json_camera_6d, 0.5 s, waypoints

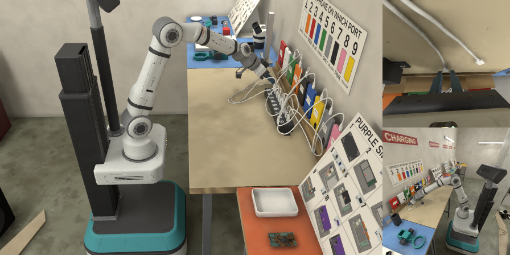R 382 -226 1581, 73 48 49, -16 -57 81, 19. Base. Camera 772, -1 -81 -59
{"arm": {"position": [0.382, -0.226, 1.581], "rotation": [-0.666, 0.666, 0.337, -0.160, -0.568, 0.807], "gripper": 0.019}, "base": [0.000, 0.000, 0.000]}

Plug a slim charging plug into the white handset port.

{"arm": {"position": [0.382, -0.221, 1.584], "rotation": [-0.666, 0.666, 0.337, -0.160, -0.568, 0.807], "gripper": 0.019}, "base": [0.000, 0.000, 0.000]}
